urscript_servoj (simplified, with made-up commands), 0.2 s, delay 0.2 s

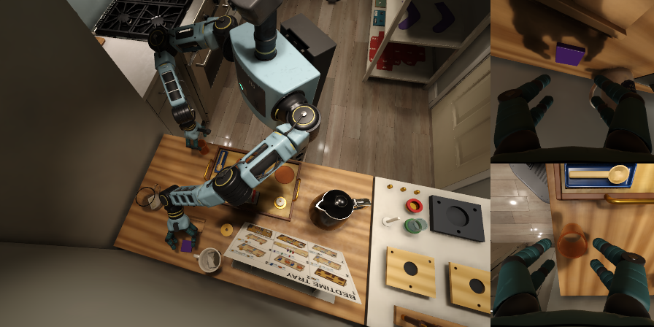R joints 81 42 -106 120 -108 74 -144, 363 -116 100, 0 1 -100, 71 71 0, 58, tips 19 -37 131, 19 37 131, -19 37 131, -19 -36 131. L joints 82 13 -125 56 -119 75 -141, 620 265 77, 31 62 -72, -92 39 -6, 62, tips 19 39 131, 19 -39 131, -19 -38 131, -19 39 131. Torso joints 767. Base. Camera 361 493 1035, -13 -38 -92, -86 50 -9
right: servoj([1.4079, 0.7341, -1.8516, 2.0859, -1.8764, 1.2921, -2.5133])
right: rq_move(122)
right: set_thumb([0.019, -0.037, 0.131])
right: set_index([0.019, 0.037, 0.131])
right: set_middle([-0.019, 0.037, 0.131])
right: set_ring([-0.019, -0.036, 0.131])
left: servoj([1.4318, 0.2209, -2.1777, 0.9723, -2.0757, 1.3058, -2.4602])
left: rq_move(114)
left: set_thumb([0.019, 0.039, 0.131])
left: set_index([0.019, -0.039, 0.131])
left: set_middle([-0.019, -0.038, 0.131])
left: set_ring([-0.019, 0.039, 0.131])
set_torso([0.767])
set_base([0.000, 0.000, 0.0000])

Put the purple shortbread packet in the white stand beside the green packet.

right: rq_move(123)
right: set_ring([-0.019, -0.037, 0.131])
left: servoj([1.4039, 0.2062, -2.2429, 0.9686, -2.1634, 1.1929, -2.5655])
left: set_ring([-0.019, 0.038, 0.131])
set_base([0.000, 0.000, 0.0002])
